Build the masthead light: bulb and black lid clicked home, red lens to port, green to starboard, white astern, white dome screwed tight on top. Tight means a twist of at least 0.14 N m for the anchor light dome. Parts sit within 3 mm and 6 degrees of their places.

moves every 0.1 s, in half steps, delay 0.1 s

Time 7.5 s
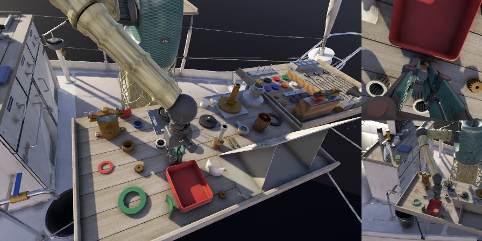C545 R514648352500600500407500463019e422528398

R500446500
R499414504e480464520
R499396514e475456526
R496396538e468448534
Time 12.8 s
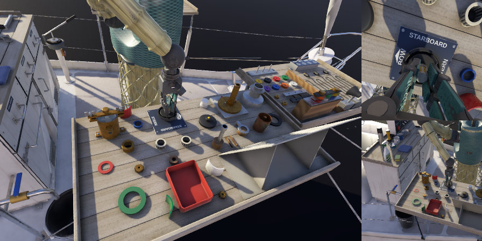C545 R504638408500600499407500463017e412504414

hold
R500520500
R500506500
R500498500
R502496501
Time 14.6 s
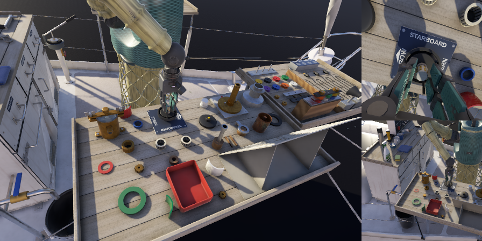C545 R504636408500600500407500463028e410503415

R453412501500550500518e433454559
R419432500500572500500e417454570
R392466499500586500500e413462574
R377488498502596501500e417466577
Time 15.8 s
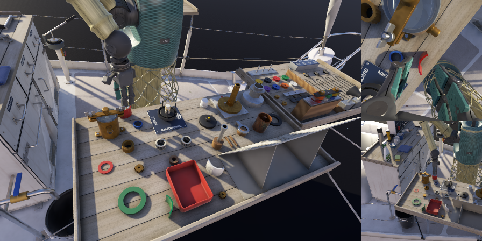C545 R458634407500600501436500577046e382489440

R498504503
hold
hold
hold
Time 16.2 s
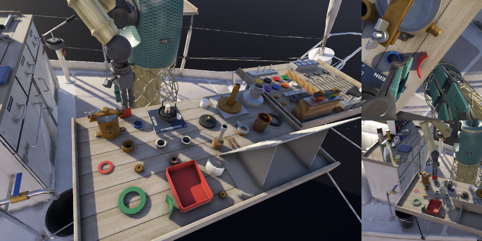C545 R458636407500600500436500577046e384490439

hold
R500524500500500500484
R501546498e532512469
R501546498e529514469
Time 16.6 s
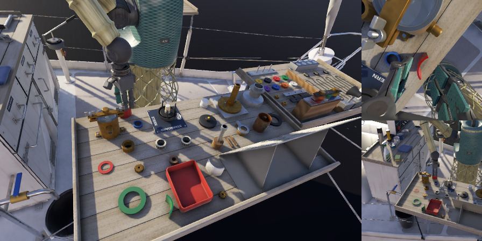C545 R458640407500600500436500577042e385490437

R501532498e520510478
R500514503
hold
hold
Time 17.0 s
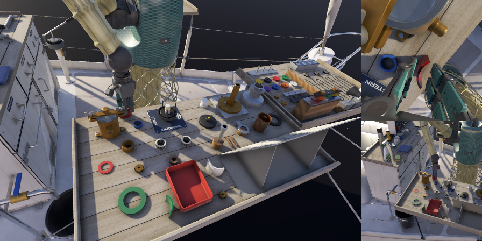C545 R458646407500600500436500577030e390492432

R500500500500500500479
hold
hold
hold
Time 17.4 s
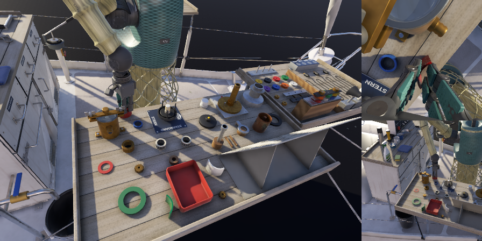C545 R458646407500600500436500577014e390492432

hold
R500498500500500500495
hold
hold
R502500501
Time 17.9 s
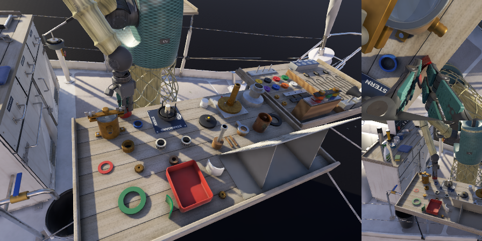C545 R458645407500600500436500577014e390492432

R502496501
R500472500500494500500
R500442500500484500500e448494533
R502412501500452500500e411506545
R506392502500420500500e393522546
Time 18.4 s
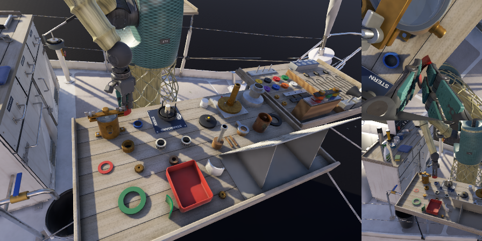C545 R458639407500600500432500573014e385491436

R520394503500404500500e408532530
R540406504500398500500e444532507
R565434508502398501500e493526477
R584458513502396501500e529520454
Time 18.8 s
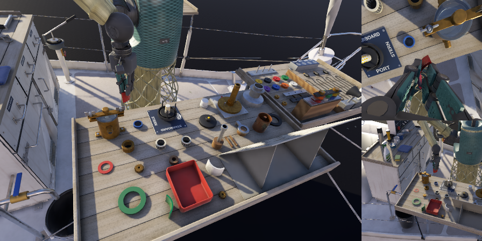C545 R462617408501600499401501515014e366496443

R596480517500396500500e551518441
R600494518500396500500e565518437
R604502520501398498500e576518435
R608506518501400498500e585518437
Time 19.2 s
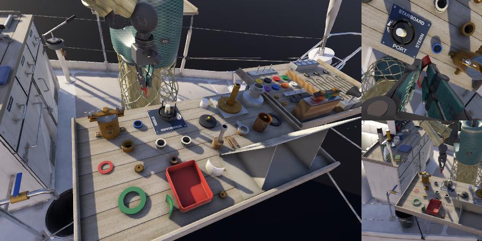C545 R481611411499600499419499441014e377500432

R603522518501412498500e591520439
R592538516501428498500e587524444
R557542512500456497500
R522536505500484497500
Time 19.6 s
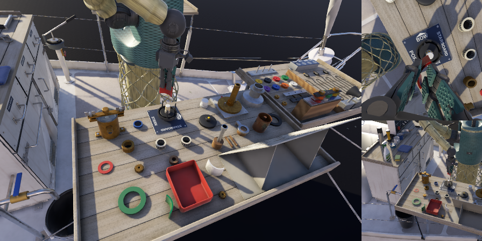C545 R503615415499600500472499404014e396503419

R503520502
hold
R502502501
hold
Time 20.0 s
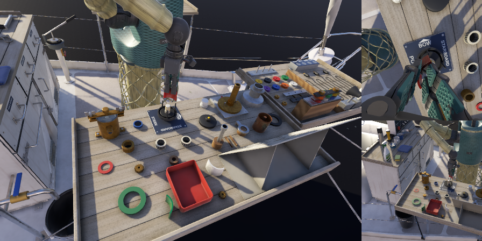C545 R506620416500600500479500402014e400505417

R500502500
R500508500500496500500
R500516503500494500500
R500524503500496500500
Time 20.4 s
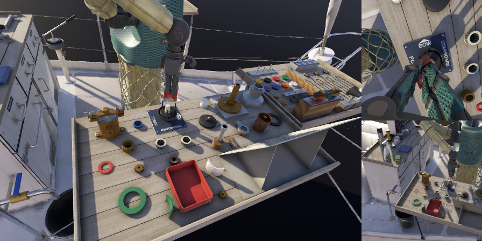C545 R506621416500600500481500402014e400505416

R500532500
R500540500e514518483
R500546500
R500540500
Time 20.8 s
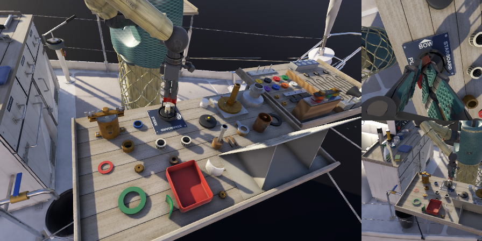C545 R506628416500600500482500402014e403508413

R502530501
R500524500500500500500
R500520500
hold
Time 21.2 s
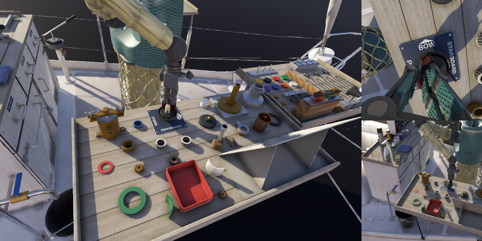C545 R506635416500600500482500402014e406510411

hold
R500506500500500500510
R500506500500500500504
hold
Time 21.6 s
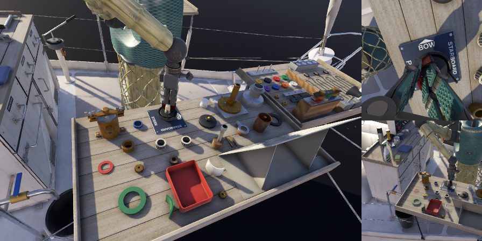C545 R506636416500600500482500402014e407510411

R501502498
hold
hold
R500476500
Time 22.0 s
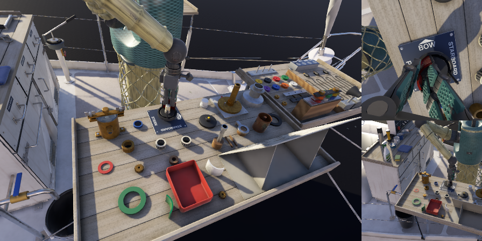C545 R506637416500600500482500402018e407510411

R501452493e474490513
R502444461500508500500e469496511
R502456426500518500528e476502504
R506476398500526500500e491508495
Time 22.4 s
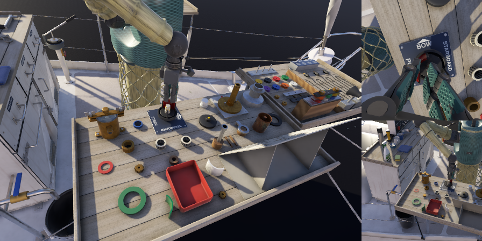C545 R506628412500600500480500402018e403509413

R506492385500532500500e504514488
R504500381500536500500e514516486
R504500381500538500500e520516485
R506500383497540500500e525516484
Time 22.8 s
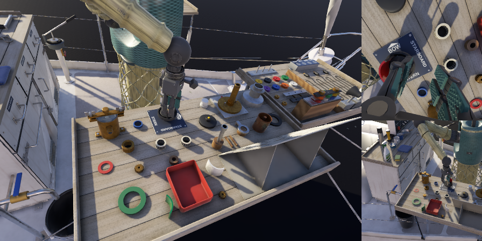C545 R507625389500600501458501409046e403512410

R506502383497542500500e530518481
R506502383497542500500e536518480
R506502383497540500500e540520481
R506500380499542502500e544524479
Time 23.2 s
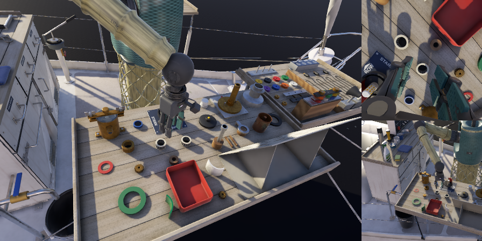C545 R508625363500600501433501426046e409516406

R506500383499542502500e549528477
R506502383497540500500e551532477
R507502381497538500500e554538476
R506506383497536500500e558544475
